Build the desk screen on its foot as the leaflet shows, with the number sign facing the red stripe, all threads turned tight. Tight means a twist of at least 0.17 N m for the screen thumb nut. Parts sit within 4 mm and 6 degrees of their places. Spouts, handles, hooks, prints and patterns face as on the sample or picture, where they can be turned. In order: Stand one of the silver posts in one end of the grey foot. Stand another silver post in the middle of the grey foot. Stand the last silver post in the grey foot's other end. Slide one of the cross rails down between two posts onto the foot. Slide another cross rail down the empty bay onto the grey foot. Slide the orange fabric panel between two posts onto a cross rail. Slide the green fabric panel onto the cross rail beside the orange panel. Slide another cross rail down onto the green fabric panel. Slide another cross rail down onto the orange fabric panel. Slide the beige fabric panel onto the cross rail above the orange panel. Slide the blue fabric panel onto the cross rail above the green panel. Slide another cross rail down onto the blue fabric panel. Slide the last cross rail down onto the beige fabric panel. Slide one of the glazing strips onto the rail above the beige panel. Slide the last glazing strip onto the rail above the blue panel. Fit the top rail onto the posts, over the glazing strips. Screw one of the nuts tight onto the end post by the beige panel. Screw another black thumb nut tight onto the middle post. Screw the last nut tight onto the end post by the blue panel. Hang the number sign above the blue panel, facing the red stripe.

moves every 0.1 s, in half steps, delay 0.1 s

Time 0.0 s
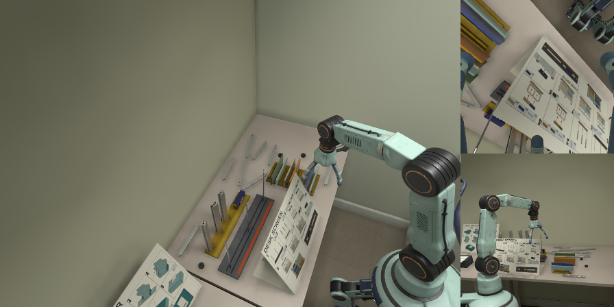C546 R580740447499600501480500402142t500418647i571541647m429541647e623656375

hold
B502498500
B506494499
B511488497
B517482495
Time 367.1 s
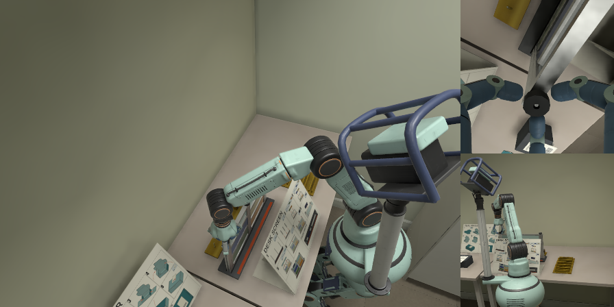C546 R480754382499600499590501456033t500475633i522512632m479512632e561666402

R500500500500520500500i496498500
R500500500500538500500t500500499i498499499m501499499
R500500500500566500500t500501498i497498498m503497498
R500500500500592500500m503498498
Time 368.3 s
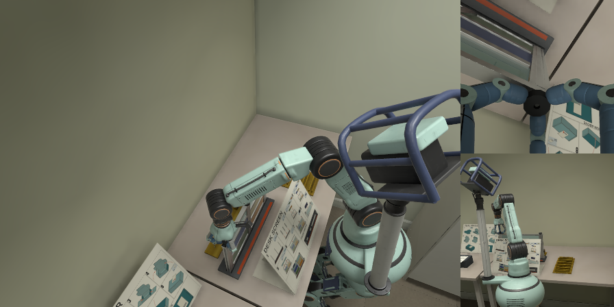C546 R480754382500600499438499422022t500481631i516509631m483511631e560666402

R502498501500606500500
R502498501500606500500
R502498501500606500500
R502498501500606500500
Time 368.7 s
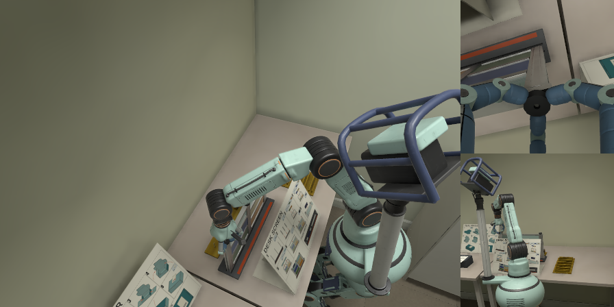C546 R480754382500600500401500489022t500481631i516509631m483511632e560666402

R502498501500606500500m505495496
R502498501499604502500
R502498501499604502500
R502498501500606500500
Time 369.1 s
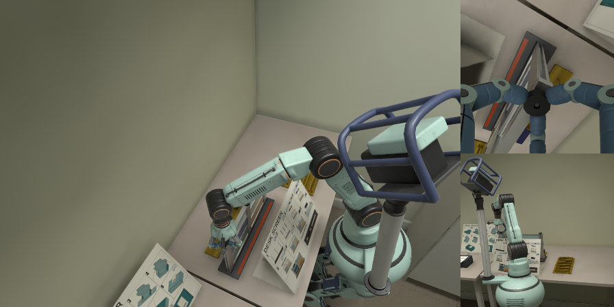C546 R480754382499600499423500563022t500481631i516509631m484510631e561666402

R502498501500606500500i494497496
R503498500500604500500
R503498500500606500500
R501498498500606500500
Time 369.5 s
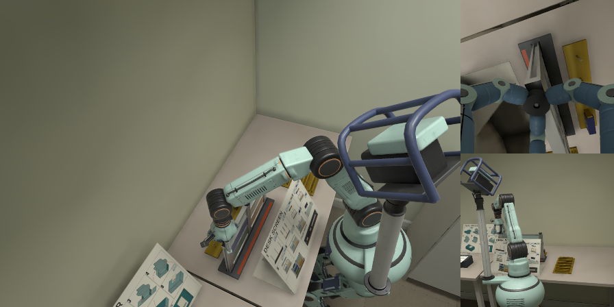C546 R480754382499600499491501600022t500481631i516509631m484510631e561666402

R501498498500606500500
R500498500500604500500
R500498500500604500500
R501498498500600500500
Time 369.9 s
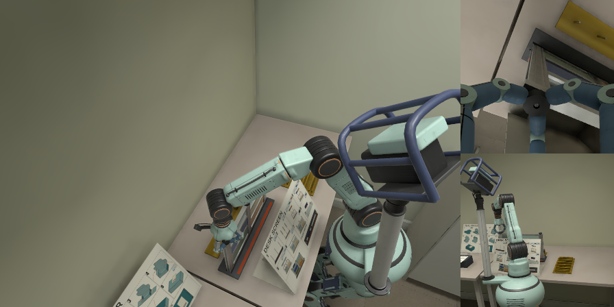C546 R480754382499600499565501576022t500481631i516509631m483510631e561666402

R501498498500562500500
hold
Rt500502499i496497497m503496497
Rt500501499i498498498m502497498
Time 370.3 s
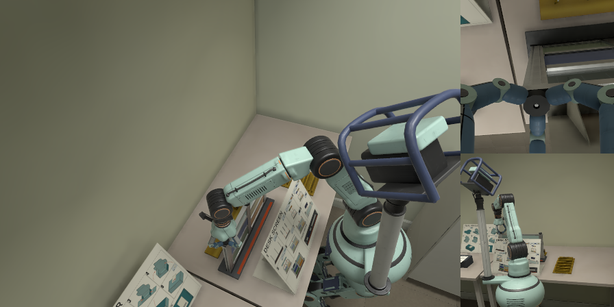C546 R480754382499600499588501547022t500480632i516509631m483510631e561666402

Rt500501500i498498499m502497499
Rt500501500i499500500m501499500
R500498500500496500500t500499500i500501500m499501500
R500498500500482500500t500497500i502502500m498502500
R500500500500462500500t500497499i503502499m497502499
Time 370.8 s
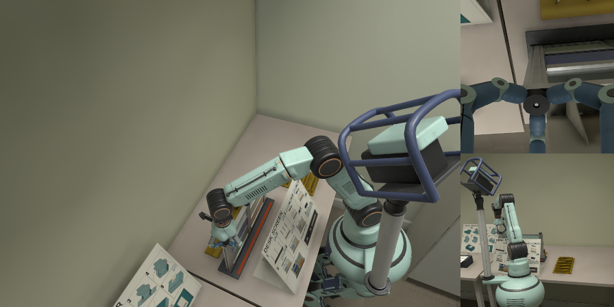C546 R480754382499600499585501552026t500479632i517510632m482511632e561666402

R500500500500434500500
R500500500502408501500
R500500500502396501500t500499501i501501501m499500501
R500500500500394500500t500499501i502501501m499500501
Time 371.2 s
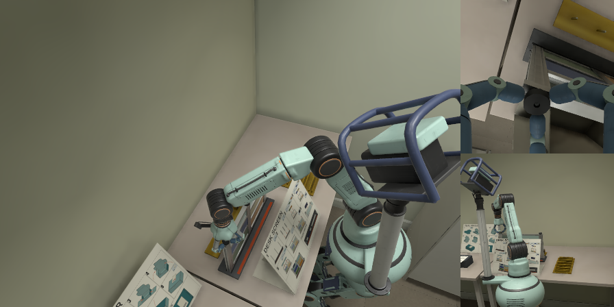C546 R480754382499600500539501592031t500476631i520512631m480512631e561666402

R500500500500394500500t500499501
R500500500500396500500i501500501
R500500500500394500500i501500501
R500500500500394500500
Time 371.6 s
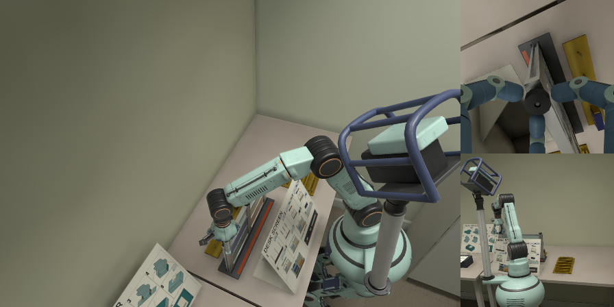C546 R480754382499600499461500592033t500475632i521512632m479512632e561666402

R500500500500396500500
R500500500500396500500
R500500500501394498500
R500500500501394498500
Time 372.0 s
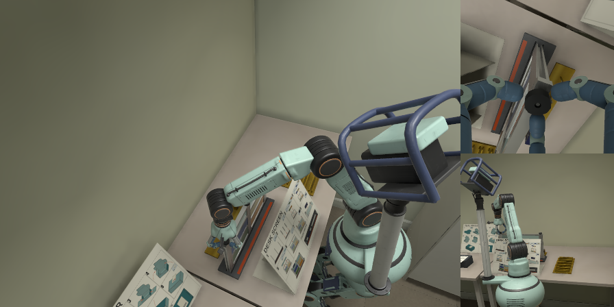C546 R480754382499600499407500537033t500475632i522512633m479512632e561666402

R500500500500396500500
R500500500499396502500
R500500500500396500500
R500500500500396500500
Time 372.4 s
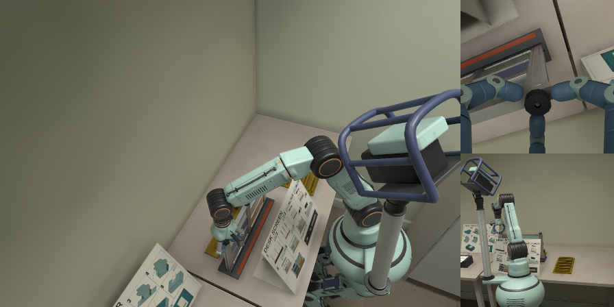C546 R480754382499600499408499461033t500475632i522512633m479512632e561666402

R500500500500396500500
R500500500502394501500
R500500500502394501500
R500500500500394500500
